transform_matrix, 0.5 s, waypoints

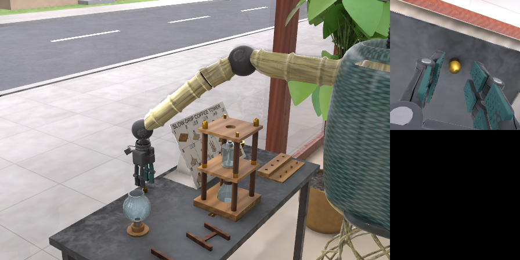R 920 18 55, 0 -1 -100, -7 -100 1, 42. Base. Camera -118 1305 919, 49 -79 -36, -85 -53 1
matrix: 0.997 -0.072 -0.002 0.920 -0.072 -0.997 -0.006 0.018 -0.001 0.006 -1.000 0.055; gripper: 0.042
base: 0.000 0.000 0.000

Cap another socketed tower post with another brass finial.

matrix: 0.997 -0.072 -0.002 0.921 -0.072 -0.997 -0.006 0.018 -0.002 0.006 -1.000 0.021
